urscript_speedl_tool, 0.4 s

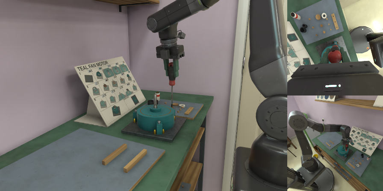R 118 177 930, 12 98 14, 75 0 -67, 33. Base. Camera 403, -1 28 96, 100 3 0

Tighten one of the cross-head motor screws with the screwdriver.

speedl(in_tool([-0.001, 0.002, 0.000, 0.38, 0.01, -2.12]), a=5)
rq_move(202)
set_base([0.000, 0.000, 0.000])
